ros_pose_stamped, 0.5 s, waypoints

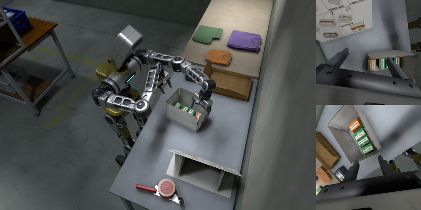R 315 120 322, 28 17 -94, -32 -91 -26, 56. L 585 52 320, -8 -25 -96, -94 33 0, 110. Base. Camera 854 -753 1411, -37 51 -77, 84 54 -4
right_pose: {position: {x: 0.3148, y: 0.1203, z: 0.3223}, orientation: {x: -0.970, y: 0.178, z: -0.125, w: 0.109}}
right_gripper: {position: 0.0558}
left_pose: {position: {x: 0.5853, y: 0.0521, z: 0.3199}, orientation: {x: 0.575, y: -0.808, z: 0.078, w: 0.107}}
left_gripper: {position: 0.1098}
base: {forward: 0.0000, left: 0.0000, turn_left: 0.000}

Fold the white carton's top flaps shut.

right_pose: {position: {x: 0.3144, y: 0.1196, z: 0.3225}, orientation: {x: -0.970, y: 0.178, z: -0.125, w: 0.110}}
left_pose: {position: {x: 0.5847, y: 0.0513, z: 0.3201}, orientation: {x: 0.575, y: -0.808, z: 0.077, w: 0.107}}
base: {forward: 0.0052, left: 0.0003, turn_left: 0.218}
